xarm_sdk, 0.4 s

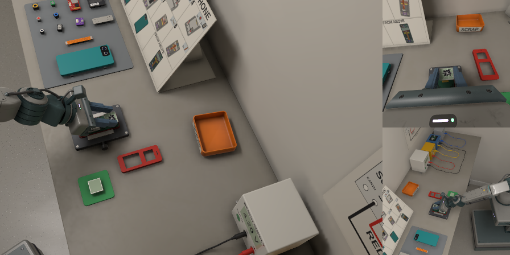R 645 131 55, 74 -23 -63, -30 -95 0, 35. Base. Camera 422 -360 975, 36 32 -88, 77 -63 9
arm.set_servo_cartesian([645.1, 131.1, 55.4, -179.9, -51.1, -17.6])
arm.set_gripper_position(270)
base.move(0.0, 0.0, 0.0)

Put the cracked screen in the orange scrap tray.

arm.set_servo_cartesian([710.2, 72.1, 59.7, -180.2, -50.8, -16.6])
arm.set_gripper_position(226)
base.move(0.2, 0.0, 0.0)
